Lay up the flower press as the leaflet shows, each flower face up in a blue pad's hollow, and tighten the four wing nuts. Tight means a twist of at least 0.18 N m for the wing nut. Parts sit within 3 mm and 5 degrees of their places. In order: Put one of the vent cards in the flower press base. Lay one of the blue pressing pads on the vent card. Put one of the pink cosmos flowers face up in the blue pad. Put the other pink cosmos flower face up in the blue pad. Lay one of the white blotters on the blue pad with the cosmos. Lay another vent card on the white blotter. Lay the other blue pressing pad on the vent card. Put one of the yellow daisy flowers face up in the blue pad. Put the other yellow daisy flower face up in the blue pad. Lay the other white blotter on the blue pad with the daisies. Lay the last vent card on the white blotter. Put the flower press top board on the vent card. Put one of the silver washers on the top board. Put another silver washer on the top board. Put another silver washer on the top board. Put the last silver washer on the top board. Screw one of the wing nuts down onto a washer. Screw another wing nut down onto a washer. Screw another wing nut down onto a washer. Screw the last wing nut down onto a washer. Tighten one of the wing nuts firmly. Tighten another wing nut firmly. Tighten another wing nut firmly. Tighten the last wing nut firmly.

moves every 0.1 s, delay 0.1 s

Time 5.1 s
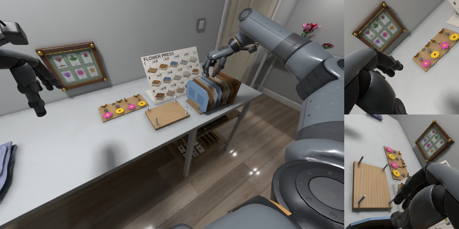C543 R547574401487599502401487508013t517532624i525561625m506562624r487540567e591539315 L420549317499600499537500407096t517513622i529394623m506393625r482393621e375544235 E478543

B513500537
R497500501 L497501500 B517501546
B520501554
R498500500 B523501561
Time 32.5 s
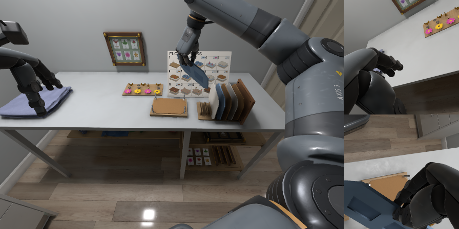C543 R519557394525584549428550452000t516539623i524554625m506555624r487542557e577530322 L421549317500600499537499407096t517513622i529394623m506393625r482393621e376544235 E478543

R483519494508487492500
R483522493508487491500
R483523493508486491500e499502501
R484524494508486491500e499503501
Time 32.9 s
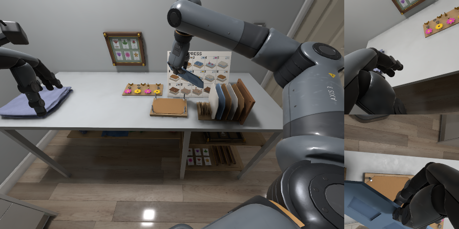C543 R512565392524573564446565446000t516539623i524554625m506555624r487542557e577533322 L421549317500600499537499407096t517513622i529394623m506393625r482393621e376544235 E478543

R484525493508486491500
R483526493508486492500
R483525494508486492500
R484525494508486491500
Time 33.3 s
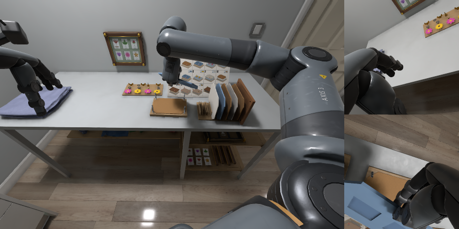C543 R504576389518561577468577446000t516539623i524554625m506555624r487542557e576535324 L421549317500600499537499407096t517513622i529394623m506393625r482393621e376544235 E478543

R484526493508486491500
R485529493508487491500
R488534495507489493500
R491539497505492495500
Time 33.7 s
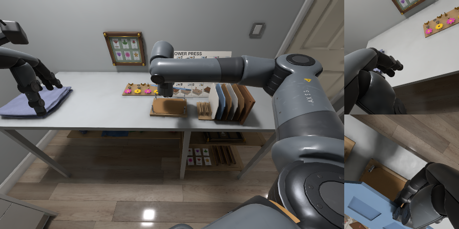C543 R497587387509549586490587451000t516539623i524554625m506555624r487542557e573540326 L421549317500600499537500407096t517513622i529394623m506393625r482393621e376544235 E478543

R495535498502495498500
R498527499501498499500
R500514500
R501504500
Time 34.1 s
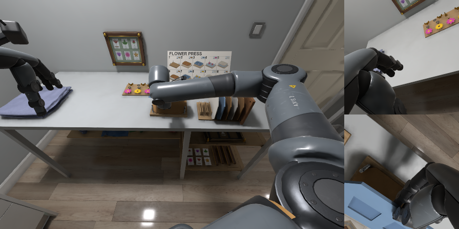C543 R494602386504545589498589455000t516539623i524554625m506555624r487542557e571546327 L421549317500600499537499407096t517513622i529394623m506393625r482393621e376544235 E478543

hold
Rt506528487i499483493m500489494r500501499
R500500500
R500505505500501500500
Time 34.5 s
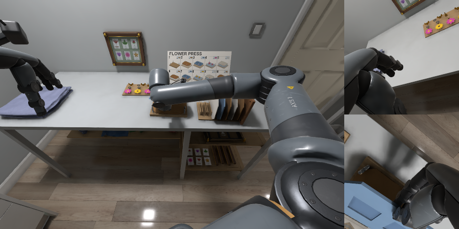C543 R494604386504545589498589455000t516539623i524554625m506555624r486542557e571547327 L421549317500600499537500407096t517513622i529394623m506393625r482393621e376544235 E478543

R500510509500502500500e495502502
R500513511e494504502
R500513512500502500500e494505503
R501513509
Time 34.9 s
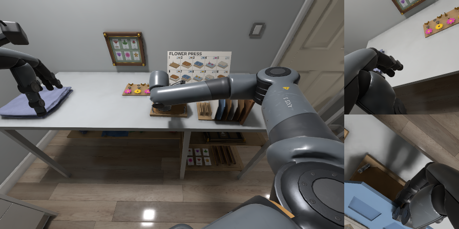C543 R494607390505545589497589455000t517539623i524554625m506555624r486543556e569548328 L421549317500600499537500407096t517513622i529394623m506393625r482393621e376544235 E478543

R501511505
R501511502
R500508501500500500500
R499505501
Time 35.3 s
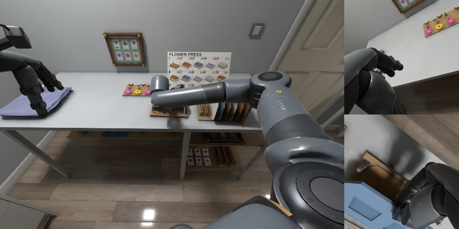C543 R494614393507545589497589455000t517539623i524554625m506555624r486543556e568552328 L421550317500600499537500407096t517513622i529394623m506393625r482393621e375544235 E478543

hold
hold
R501499499
hold
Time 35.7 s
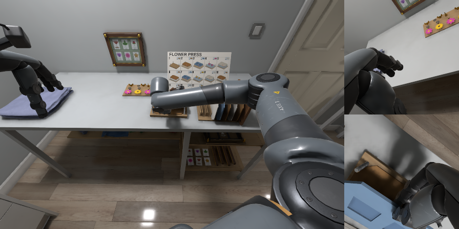C543 R494615393507545589497589455000t517539623i524554625m506555624r486543556e567552328 L421550317500600499537500407096t517513622i529394623m506393625r482393621e376544235 E478543

Rt504522491i499487494m500492496
Rt501508498i500495499m500497499
Rt500499500i500501500m500501500
Rt500499500i500501500m500501500
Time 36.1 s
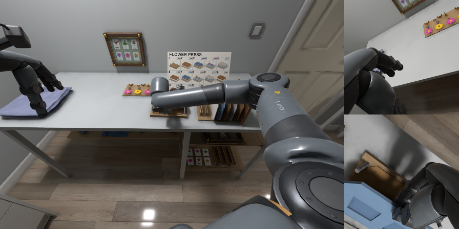C543 R494615393507545589497589455001t516538624i524555626m506555625r486543556e567552328 L421550317500600499537500407096t517513622i529394623m506393625r482393621e375544234 E478543

Rt500499500i500502500m500502500
Rt500498500i500502500m500502500
Rt500495499i501507499m500506499r500499502
Rr500499505
Rt501497500i500504499m500504500r500499505
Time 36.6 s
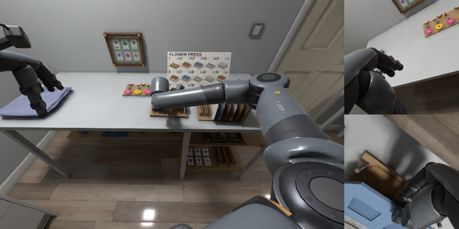C543 R494615393507545589497589455008t516534624i525558625m506559624r486543557e567552328 L421550317500600499537500407096t517513622i529394623m506393625r482393621e375544234 E478543

R500500500r500499505
R500501500i500499500r500499505
R500507498r500499504
R500513496t500501500r500499503
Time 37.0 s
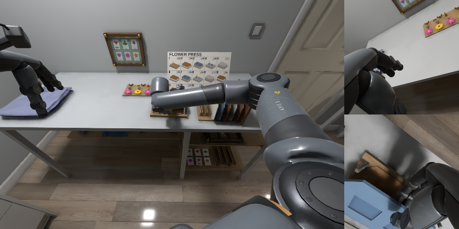C543 R494615393507545589497589455015t517531624i525563625m506563624r487541563e567552328 L421550317500600499537500407096t517513622i529394623m506393625r482393621e375544235 E478543

R500516495m500499500
R500516496
R499514496m500499500r500500501
R499511496
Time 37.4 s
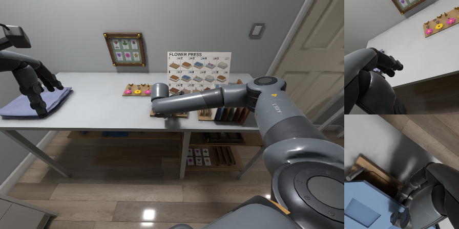C543 R494622391507545589497589455014t517532624i525562625m506562624r487540566e567555328 L421550317500600499537500407096t517513622i529394623m506393625r482393621e375544234 E478543

R500507494
R500504492
R500501491
R500498490
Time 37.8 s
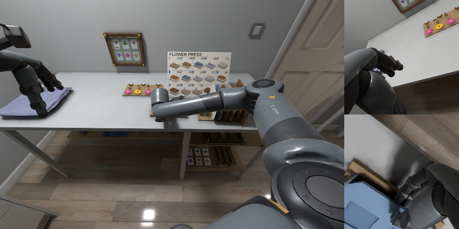C543 R494625388507545589497589455013t517532624i525562625m506562624r487540567e567557328 L421550317500600499537499407096t517513622i529394623m506393625r482393621e376544234 E478543

R500490488
R499483487
R499479488
R499480490
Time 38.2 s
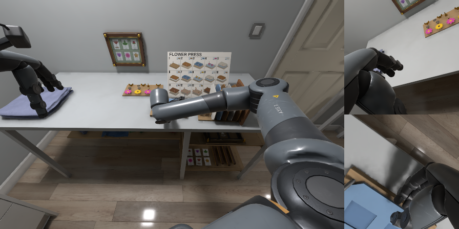C543 R494621383507545589497589455013t517532624i525562625m506562624r487540567e569555327 L421550317500600499537499407096t517513622i529394623m506393625r482393621e375544234 E478543

R500488494
hold
hold
hold
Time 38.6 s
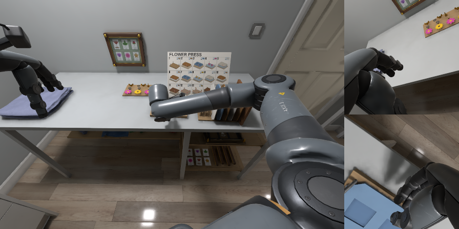C543 R494616381507545589497589455013t517532624i525562625m506562624r487540567e571553327 L421550317500600499537500407096t517513622i529394623m506393625r482393621e375544235 E478543

R499498503500503502500
R499495505500507505500
R499493507500512507500
R499492509499515509500
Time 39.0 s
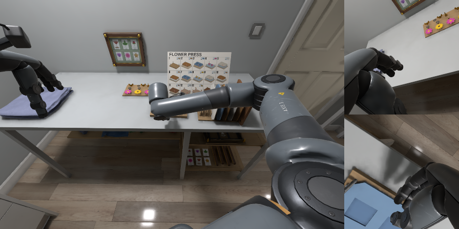C543 R494615382510546588491589455013t517532624i525562625m506562624r487540567e570553327 L421550317500600499537500407096t517513622i529394623m506393625r482393621e375544235 E478543

R498491511499516510500
R498490511500516510500
R498490510500516510500
R498490511500516510500e495497502
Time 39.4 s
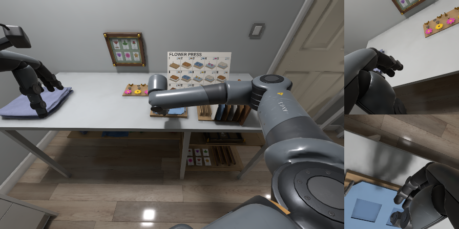C543 R493611386524549584468585459013t517532624i525562625m506562624r487540567e569553328 L421550317500600499537500407096t517513622i529394623m506393625r482393621e375544234 E478543

R499490511500516510500
R499490511500516510500
R499490511499516510500
R499490511499516510500
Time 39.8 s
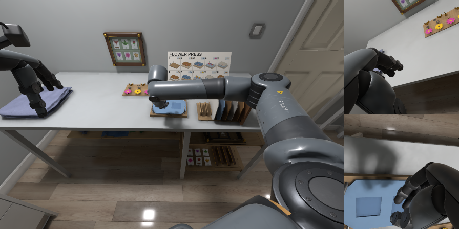C543 R493607391536554576447579469013t517532624i525562625m506562624r487540567e567552328 L421550317500600499537499407096t517513622i529394623m506393625r482393621e376544235 E478543

R498490511500516510500
R498491510500515509500
R499492509500512508500
R500494506500509506500
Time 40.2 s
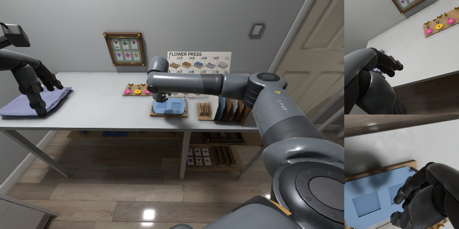C543 R493603395545561565430569483013t517532624i525562625m506562624r487540567e565553329 L421550317500600499537500407096t517513622i529394623m506393625r482393621e376544235 E478543

R500497503
hold
hold
B501500501
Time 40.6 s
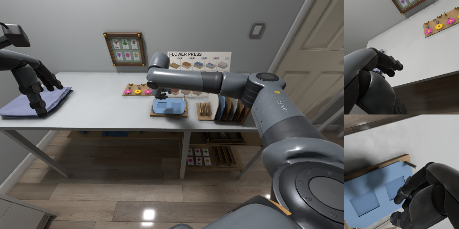C543 R493601397547564561425565489013t517532624i525562625m506562624r487540567e564553329 L421550317500600499537500407096t517513622i529394623m506393625r482393621e376544235 E478543

B508500506
B521500517
B535501530
R496504504 L496503505 B546502540
